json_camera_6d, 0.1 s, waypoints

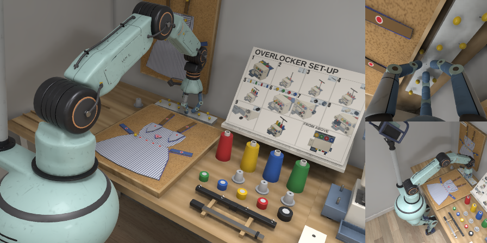R 27 -54 1422, -10 87 49, 52 -37 77, 20, tips 0 -18 146, 16 9 146, -16 9 147. Base. Camera 668, 9 -87 -49
{"arm": {"position": [0.027, -0.054, 1.422], "rotation": [-0.846, -0.330, 0.420, 0.525, -0.369, 0.767], "gripper": 0.020, "thumb": [0.000, -0.018, 0.146], "index": [0.016, 0.009, 0.146], "middle": [-0.016, 0.009, 0.147]}, "base": [0.000, 0.000, 0.000]}

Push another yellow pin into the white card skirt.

{"arm": {"position": [0.029, -0.057, 1.420], "rotation": [-0.846, -0.330, 0.420, 0.525, -0.370, 0.767], "gripper": 0.020, "thumb": [0.000, -0.018, 0.147], "index": [0.015, 0.009, 0.146], "middle": [-0.015, 0.009, 0.145]}, "base": [0.000, 0.000, 0.000]}
